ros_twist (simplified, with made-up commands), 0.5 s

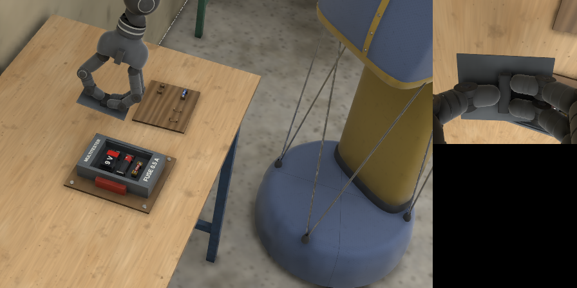R 849 -65 101, 36 7 -93, -71 67 -22, 10, tips 0 -17 158, 15 15 160, -15 16 160. Base. Camera 1354 1005 1243, -42 -54 -73, -85 52 10

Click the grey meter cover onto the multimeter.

twist: {linear: {x: 0.039, y: 0.214, z: -0.044}, angular: {x: 0.01, y: 0.52, z: -0.25}}
gripper: {position: 0.000}
thumb: {thumb_x: 0.000, thumb_y: 0.000, thumb_z: 0.000}
index: {index_x: 0.000, index_y: 0.000, index_z: 0.000}
middle: {middle_x: 0.000, middle_y: 0.000, middle_z: 0.000}
cmd_vel: {linear: {x: 0.000, y: 0.000}, angular: {z: 0.000}}
